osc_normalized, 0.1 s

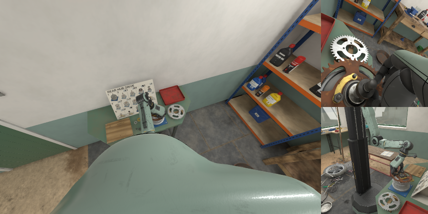R 545 -110 141, 3 8 -100, -35 -93 -8, 4, tips 22 39 128, 24 73 131, 8 53 89, -13 48 79. Base. Head -14 58. Camera 96 -17 993, 52 -13 -84, -24 -97 0

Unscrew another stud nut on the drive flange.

[0.000, 0.000, 0.000, 0.000, -0.001, 0.006, 0.99, 0.000, 0.015, 0.000, -0.003, -0.021, 0.000, 0.000, 0.000, 0.000, 0.000, 0.000, 0.000, 0.000, 0.000, 0.000, 0.000, 0.000]
